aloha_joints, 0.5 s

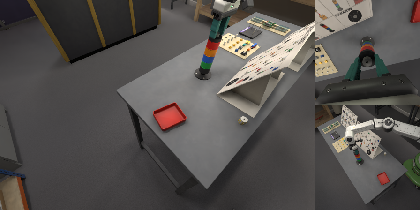R joints 62 100 -112 41 -67 84 156, 844 -417 237, 0 0 -100, 1 100 0, 42. Torso joints 453. Base. Head -36 54. Camera 502 152 545, 48 -34 -81, -59 -81 0
[1.083, 1.744, -1.960, 0.715, -1.162, 1.460, 2.728, 0.44, 0.453, 0.000, 0.000, 0.000, -0.627, 0.943]

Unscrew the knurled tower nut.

[1.083, 1.745, -1.959, 0.712, -1.161, 1.460, 2.726, 0.15, 0.454, 0.000, 0.000, 0.000, -0.626, 0.943]
